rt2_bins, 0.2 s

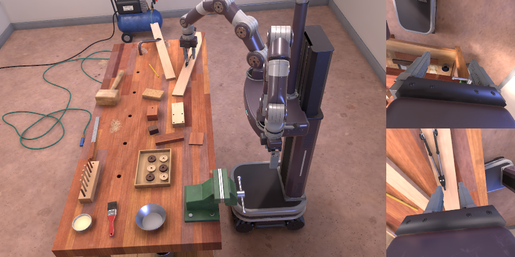R 423 -445 667, 2 0 -100, -98 19 -2, 38. L 103 415 723, 0 -1 -100, 0 100 -1, 94. Camera 339 1318 1752, 5 -72 -69, -100 1 -8

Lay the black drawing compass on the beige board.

0 108 152 145 128 128 128 151 128 128 128 128 128 128 0
